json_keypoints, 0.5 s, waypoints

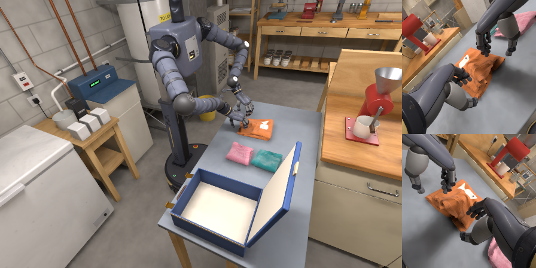R 433 -73 61, 7 11 -99, 91 41 11, 47, tips 15 16 124, 21 78 126, 4 78 126, -12 79 121, -28 80 110. L 418 59 58, 8 -11 -99, -93 35 -11, 45, tips 15 -16 124, 21 -77 126, 4 -77 126, -13 -77 122, -28 -79 109. Base. Camera 739 -1045 854, -39 66 -64, 89 45 -9
{"right": {"points": [425.2, -86.3, 179.8, 402.8, -87.1, 57.3, 463.5, -59.6, 64.3], "thumb": [15.1, 15.9, 124.2], "index": [21.1, 78.1, 125.6], "middle": [3.7, 77.8, 125.6], "ring": [-12.1, 78.7, 121.5], "little": [-28.0, 80.0, 109.6]}, "left": {"points": [409.0, 72.1, 176.8, 388.1, 70.4, 54.2, 448.7, 47.2, 61.6], "thumb": [14.9, -16.4, 124.4], "index": [21.5, -76.6, 125.6], "middle": [3.6, -76.8, 125.7], "ring": [-13.0, -77.4, 122.0], "little": [-27.6, -79.4, 109.4]}, "base": [0.0, 0.0, 0.000]}

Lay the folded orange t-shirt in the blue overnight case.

{"right": {"points": [429.5, -86.7, 152.6, 412.0, -86.0, 28.9, 474.8, -57.4, 39.9], "thumb": [15.1, 14.7, 124.2], "index": [21.1, 78.7, 125.6], "middle": [3.8, 79.1, 125.6], "ring": [-12.1, 79.3, 121.5], "little": [-28.0, 80.8, 109.6]}, "left": {"points": [403.5, 67.7, 152.5, 388.5, 63.9, 28.8, 451.1, 41.9, 40.3], "thumb": [14.9, -15.4, 124.4], "index": [21.0, -77.4, 125.6], "middle": [3.6, -77.5, 125.6], "ring": [-13.0, -78.1, 122.0], "little": [-27.5, -80.1, 109.3]}, "base": [-0.2, 0.0, 0.000]}
